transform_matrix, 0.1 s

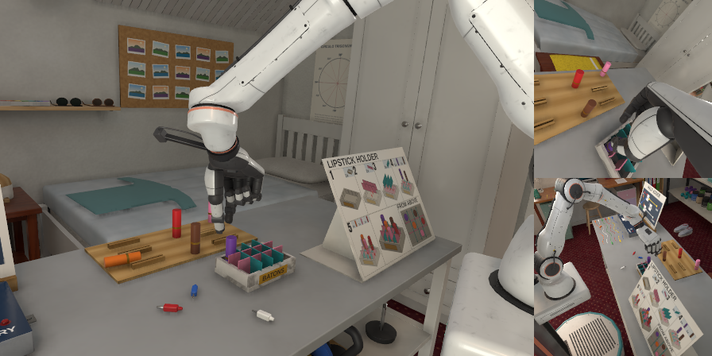R 669 -34 124, 1 -2 -100, 28 -96 2, 21, tips 21 38 177, 22 96 178, 9 64 102, -14 57 92, -30 55 84. Base. Camera 182 628 432, 49 -84 -24, -86 -51 7
matrix: 0.961 0.277 0.009 0.669 0.277 -0.961 -0.023 -0.034 0.002 0.025 -1.000 0.124; gripper: 0.021; thumb: 0.021 0.038 0.177; index: 0.022 0.096 0.178; middle: 0.009 0.064 0.102; ring: -0.014 0.057 0.092; little: -0.030 0.055 0.084
base: 0.000 0.000 0.000

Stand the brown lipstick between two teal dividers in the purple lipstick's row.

matrix: 0.945 0.327 0.015 0.722 0.327 -0.944 -0.034 -0.043 0.003 0.037 -0.999 0.123; thumb: 0.021 0.037 0.176; index: 0.022 0.095 0.178; middle: 0.009 0.063 0.104; ring: -0.014 0.057 0.094
